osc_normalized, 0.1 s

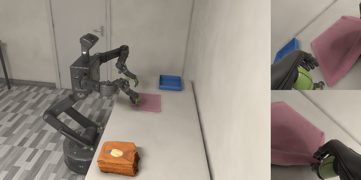R 461 -105 821, 8 0 -100, 100 1 8, 4, tips 15 40 123, 21 58 125, 4 60 125, -12 55 122, -27 57 110. L 401 130 865, 7 -1 -100, -100 0 -7, 43, tips 15 -18 124, 21 -76 125, 4 -76 125, -12 -76 122, -28 -78 109. Base. Camera 655 -1739 1827, -10 88 -47, 99 14 4

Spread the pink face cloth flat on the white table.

[0.010, 0.001, 0.024, 0.000, 0.000, 0.000, 1.00, 0.001, 0.007, -0.002, 0.000, 0.000, 0.000, 0.000, 0.000, 0.000, 0.000, 0.000, 0.000, 0.000, 0.000, 0.000, 0.000, 0.000, 0.000, 0.000, 0.000, 0.000, 0.11, 0.000, 0.000, 0.000, 0.000, 0.000, 0.000, 0.000, 0.000, 0.000, 0.000, 0.000, 0.000, 0.000, 0.000, 0.000, 0.000, 0.000, 0.000]
